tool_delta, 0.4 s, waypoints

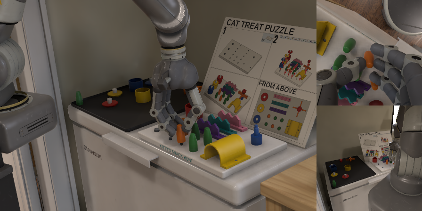R 6 513 1242, 0 100 0, -92 0 40, 11, tips 0 -18 175, 30 11 177, 0 17 178, -30 12 176. Base. Camera 591, -3 35 94, 100 9 0

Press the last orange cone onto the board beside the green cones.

R500499509500500500489t500505499i500500500m500492497r500500500 B500500500
